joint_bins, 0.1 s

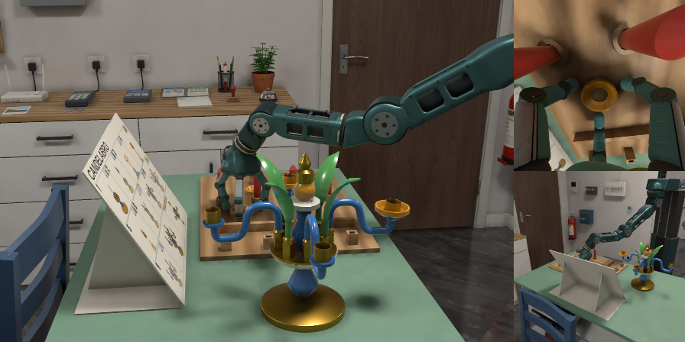R joints -1 49 45 -12 -55 -161, 694 -13 28, 0 0 -100, -97 26 0, 74, tips 0 -45 152, 39 23 152, -39 22 152. Torso joints 716. Base. Camera 212 1203 571, 32 -89 -32, -94 -34 -1

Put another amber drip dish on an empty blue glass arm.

128 128 128 128 128 128 111 128 128 128 128 128 128 128 128 128 128 128 128 128
